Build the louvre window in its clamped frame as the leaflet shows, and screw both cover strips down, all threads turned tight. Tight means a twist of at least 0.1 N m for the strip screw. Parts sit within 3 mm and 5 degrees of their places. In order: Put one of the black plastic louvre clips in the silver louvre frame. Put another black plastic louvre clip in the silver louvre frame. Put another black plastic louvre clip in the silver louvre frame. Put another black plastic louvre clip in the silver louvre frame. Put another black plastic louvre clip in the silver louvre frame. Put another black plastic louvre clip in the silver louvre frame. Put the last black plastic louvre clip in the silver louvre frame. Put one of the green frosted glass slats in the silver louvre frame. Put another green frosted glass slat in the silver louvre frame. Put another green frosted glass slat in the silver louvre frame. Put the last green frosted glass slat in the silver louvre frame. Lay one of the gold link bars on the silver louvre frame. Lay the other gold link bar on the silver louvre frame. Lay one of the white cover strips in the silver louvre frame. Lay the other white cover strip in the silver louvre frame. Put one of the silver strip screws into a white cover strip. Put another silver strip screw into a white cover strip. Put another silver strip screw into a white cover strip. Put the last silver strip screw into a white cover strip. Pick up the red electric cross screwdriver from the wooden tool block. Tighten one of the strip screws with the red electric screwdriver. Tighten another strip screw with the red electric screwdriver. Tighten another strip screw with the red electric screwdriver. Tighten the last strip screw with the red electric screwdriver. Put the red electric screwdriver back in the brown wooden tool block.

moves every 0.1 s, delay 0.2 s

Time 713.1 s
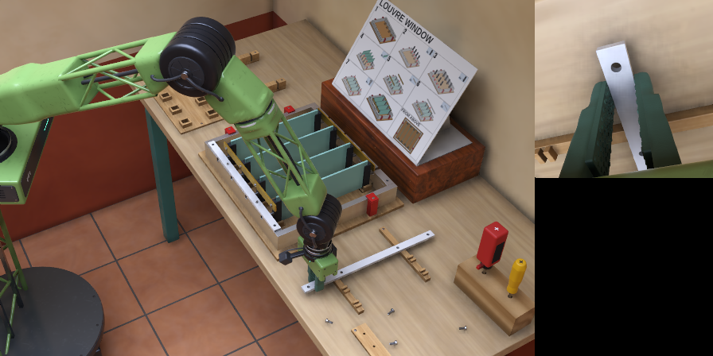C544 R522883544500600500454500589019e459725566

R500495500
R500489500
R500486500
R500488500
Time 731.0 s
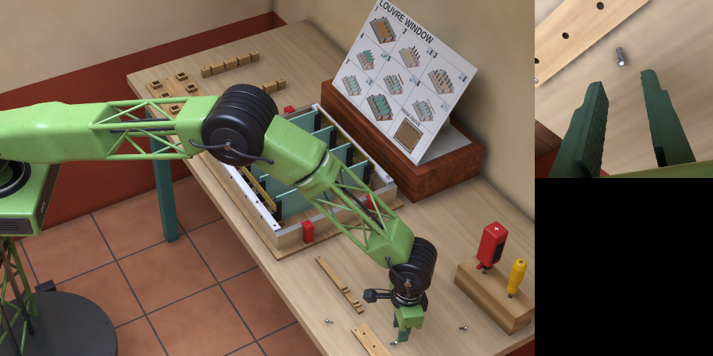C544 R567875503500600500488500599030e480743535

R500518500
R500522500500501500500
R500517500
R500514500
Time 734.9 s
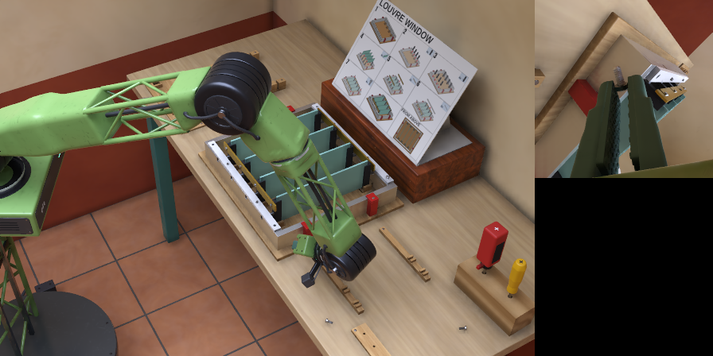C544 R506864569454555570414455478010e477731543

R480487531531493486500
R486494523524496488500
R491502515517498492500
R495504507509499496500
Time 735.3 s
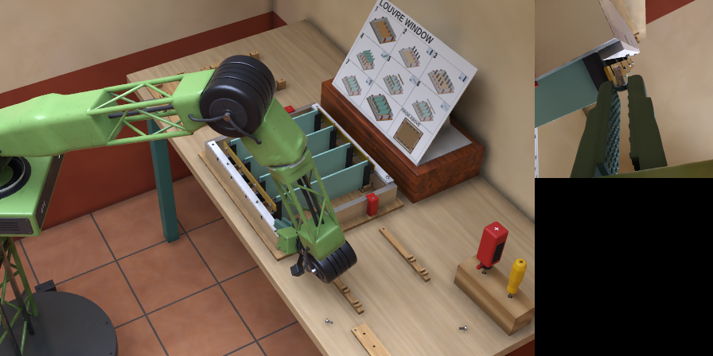C544 R496858583453529583412490454010e480735545

R499502503503500499500
R500500500
hold
hold
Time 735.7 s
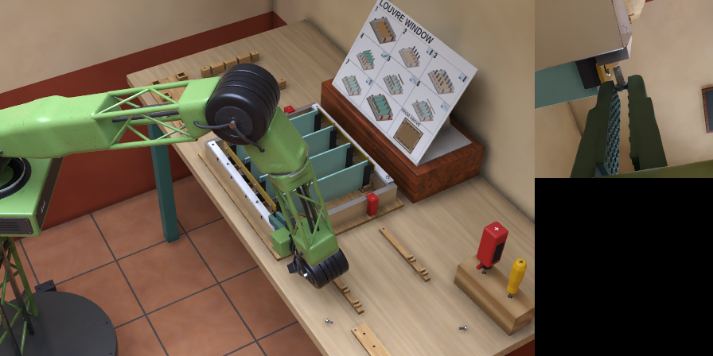C544 R495859586454522586412500452010e481738545

R500503500
R500506500
R500508500
R500508500
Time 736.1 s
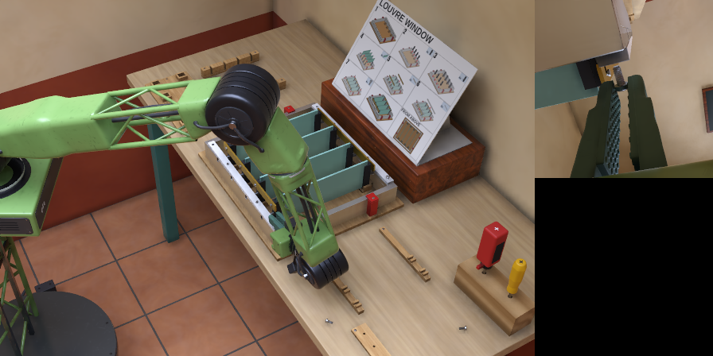C544 R495860586454522586412500452010e482740544

hold
hold
hold
R500497500
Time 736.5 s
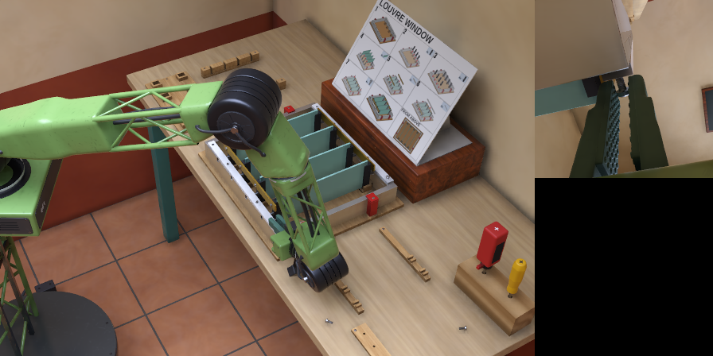C544 R495862586453522586412500452010e482741544

R500491500500500500500
R500491500
hold
R500500500
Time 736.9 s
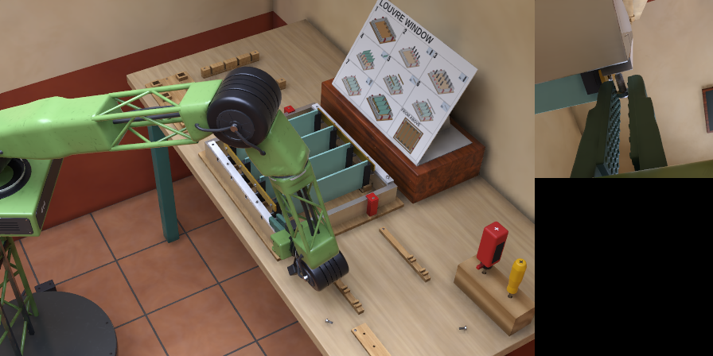C544 R495859586454522586412500452010e481739544

hold
hold
hold
R500503499
R501507499
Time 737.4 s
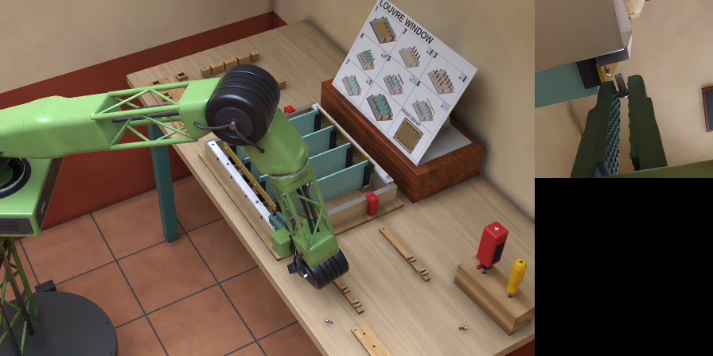C544 R495859586453522586412500452010e481739544

R501509499
R500508500
hold
hold
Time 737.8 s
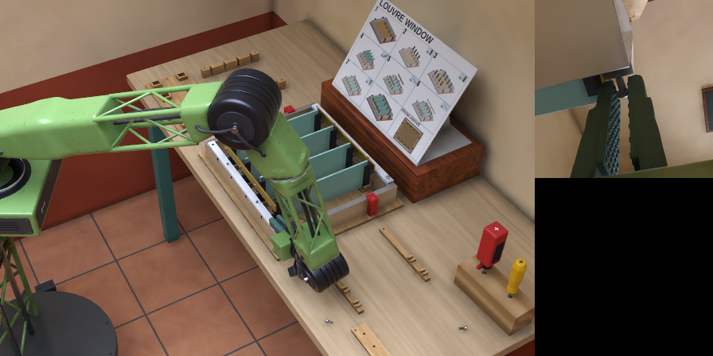C544 R495862586453521586412500452010e482741544

hold
R500497500
R500491500500500500500
R500491500
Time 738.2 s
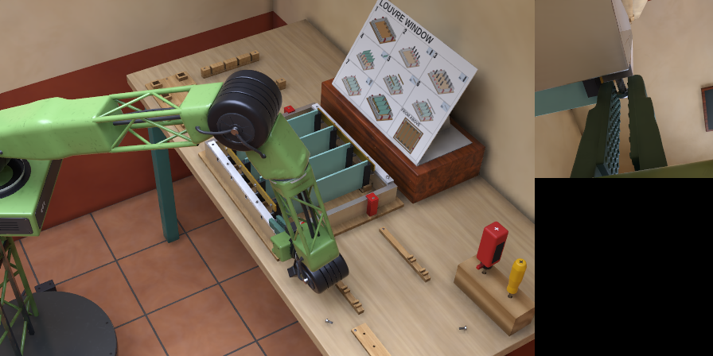C544 R495861586453521586412500452010e482741544

hold
hold
hold
R500503500
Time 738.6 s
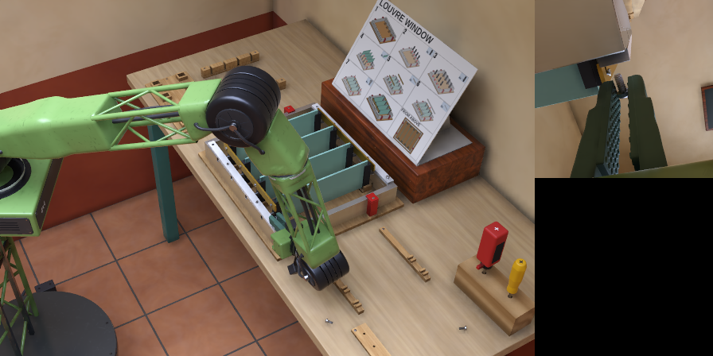C544 R495859586453521586412500452010e481739544

R500507500
R500508500
R500507500
R500504500
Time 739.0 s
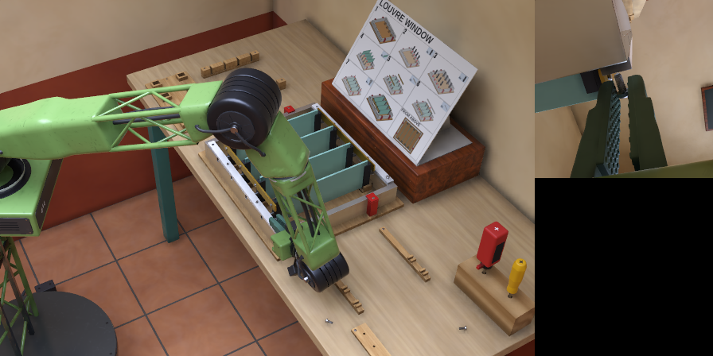C544 R495861586453521586412500452010e482741544

hold
R500503500
hold
R500502500
R500497500
R500491500500500500500
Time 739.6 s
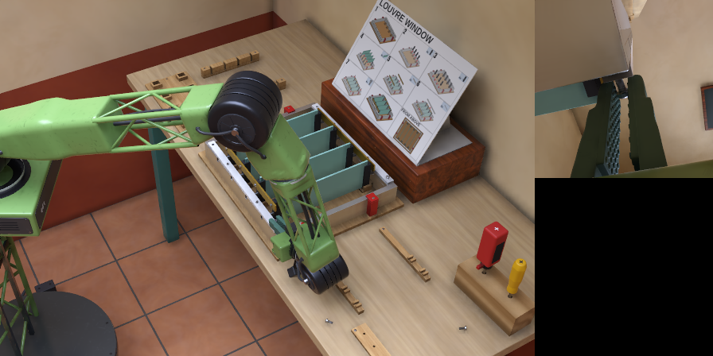C544 R495862586453520586412500452010e482742544

R500491500
hold
hold
hold
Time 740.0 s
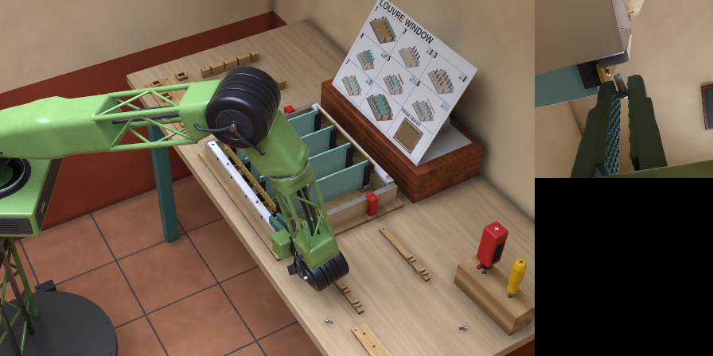C544 R495859586453521586412500452010e481740544

R500502499
R501505498
R501507498
R501507499
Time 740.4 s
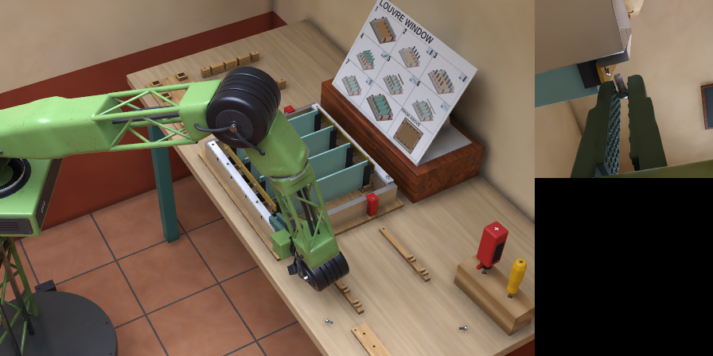C544 R495860585453520586412500452010e482741543

R500504500
R500502500
hold
hold
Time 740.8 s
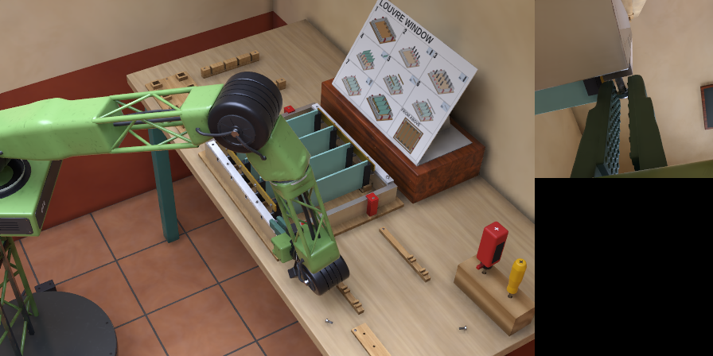C544 R495862585453520586412500452010e482742543

R498500501
R497499503
hold
R499499501
hold
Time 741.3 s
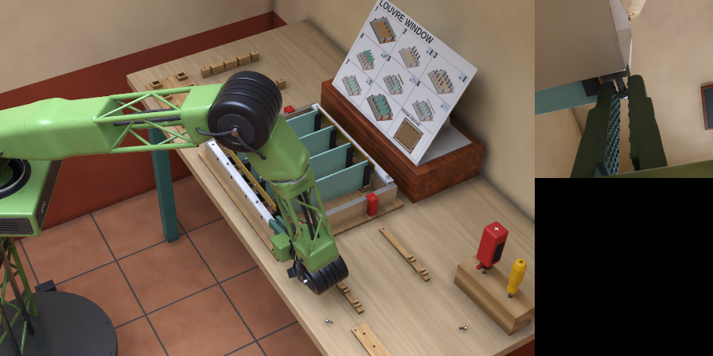C544 R494861586453520586412500452010e482741544

hold
R500502500
R500503500
R501503500
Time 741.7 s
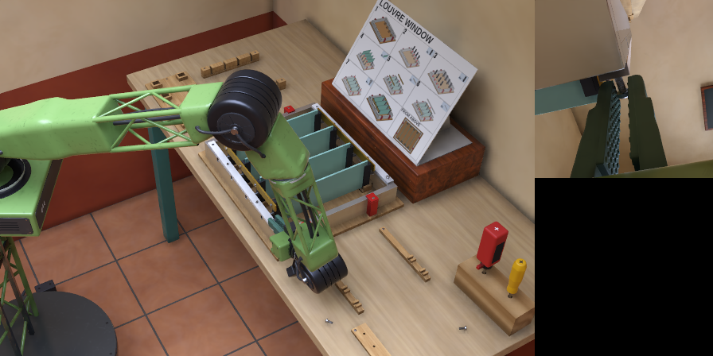C544 R494862586453520586412500452010e482742544

R502501500
hold
hold
hold
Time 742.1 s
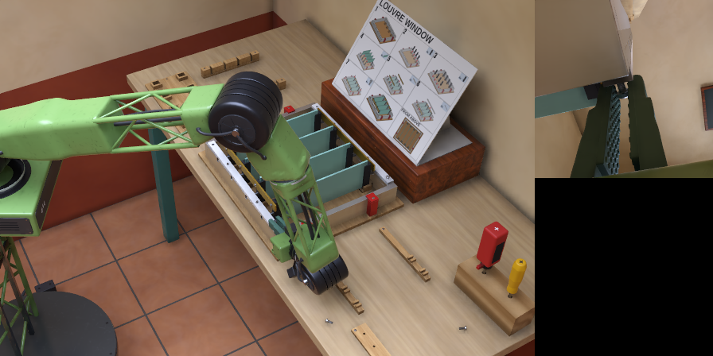C544 R495862586453520586412500452010e482742544

hold
hold
hold
R500500501
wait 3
R499501499
hold
R500500500500500500510
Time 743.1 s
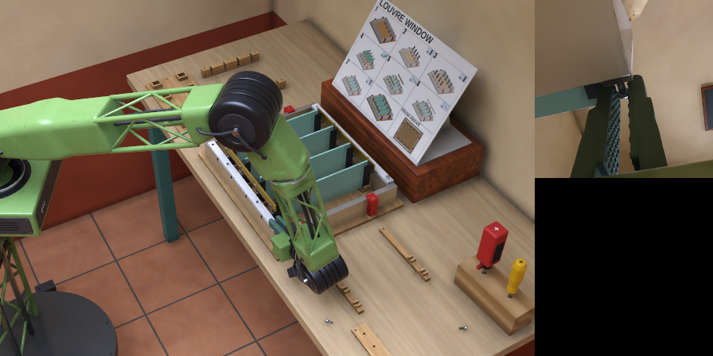C544 R495862586453520586412500452010e482742544

R500499500500500500507
R500500500
hold
hold
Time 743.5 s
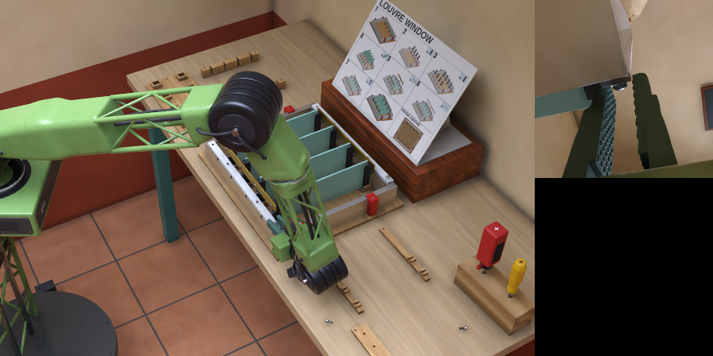C544 R495862586453520586412500452017e482742544

hold
R499492495497498498513
R498488488493496494500
R498496475485493486500
R501511462478490480500
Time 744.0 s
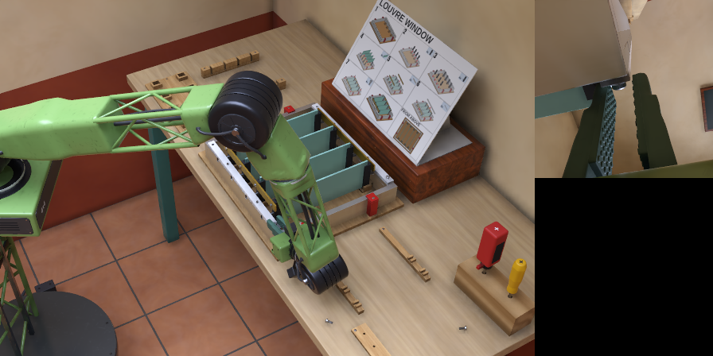C544 R494860584452524584413501451020e480737544

R507516452475488477500
R514516447475487476500
R521515443476486475500
R527514440476485475500
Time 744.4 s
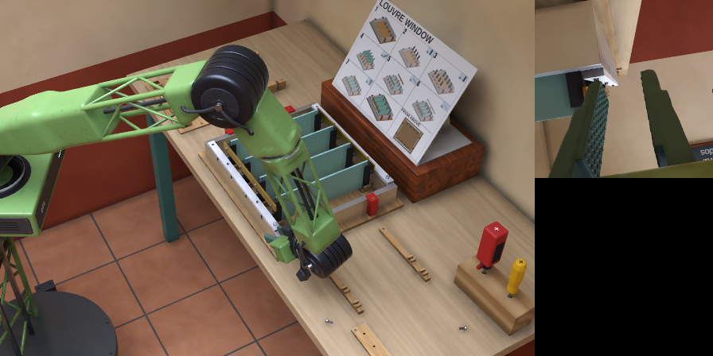C544 R496864567454562564423507437030e473721543

R534513439477484475500
R539511439478484475500
R542510442479484475500
R542509448481483477500
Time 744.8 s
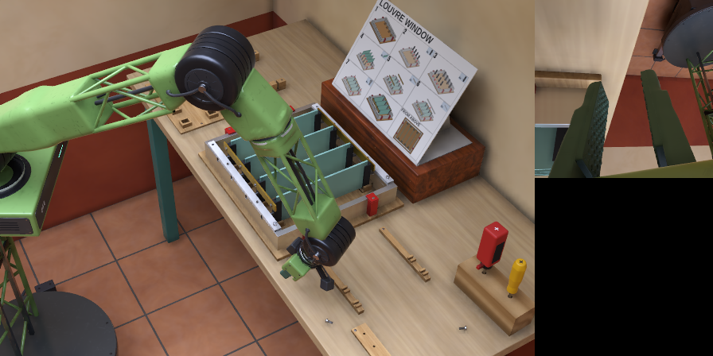C544 R508870541472592529442508419030e468713542

R533510463486487483500
R522511477491492489500
R511507489495496494500
hold
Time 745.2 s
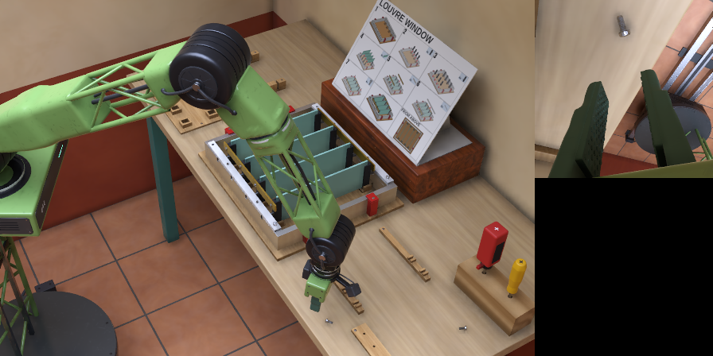C544 R523874521497600503462502408030e467714540

hold
hold
R501510500499499500489
R501519500
